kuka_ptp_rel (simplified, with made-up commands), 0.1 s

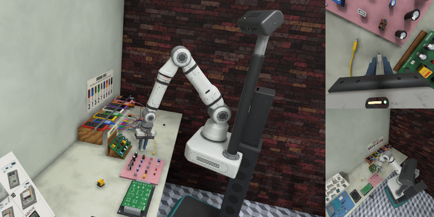R joints -33 38 127 -16 11 -90, 426 223 827, 10 1 -99, 66 75 7, 19. Torso joints 532. Base. Camera -156 1207 1549, 40 -84 -37, -87 -47 12

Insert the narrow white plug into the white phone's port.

PTP_REL {A1 0.06, A2 0.33, A3 -0.04, A4 -0.48, A5 -0.28, A6 0.43}
